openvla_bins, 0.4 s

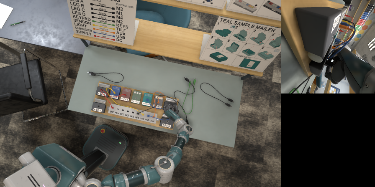R 213 73 1236, 19 -80 57, -98 -18 7, 5, tips 14 34 106, 18 63 109, 6 45 62, -10 43 56, -22 42 51. Base. Camera 2155, -1 -16 -99

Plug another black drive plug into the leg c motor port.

125 139 122 126 127 128 29 128 125 128 128 132 128 128 128 128 128 128 128 128 128 128 128 128 128
